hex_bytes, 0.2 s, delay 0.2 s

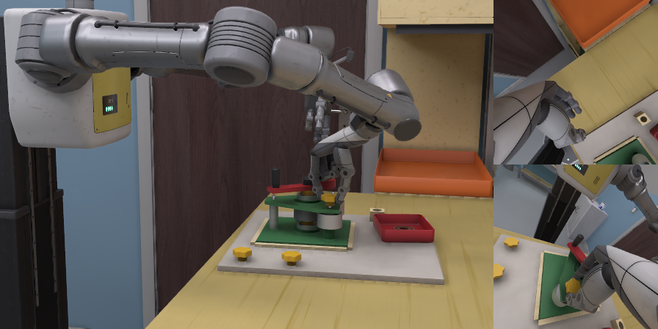R 164 301 1322, -2 100 0, -75 -1 67, 15, tips 15 28 134, 17 70 135, 7 48 68, -11 46 60. L 181 223 1679, -13 71 -70, -13 -71 -69, 30, tips 15 -27 135, 26 -74 136, 7 -74 135, -11 -43 71. Base. Camera 411, 0 18 98, 100 0 0

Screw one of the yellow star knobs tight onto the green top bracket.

7F480280D8027F6D43FEF800800800800800800800800800800800800800800800800800800B52800800800800800800800800800800800800800800800
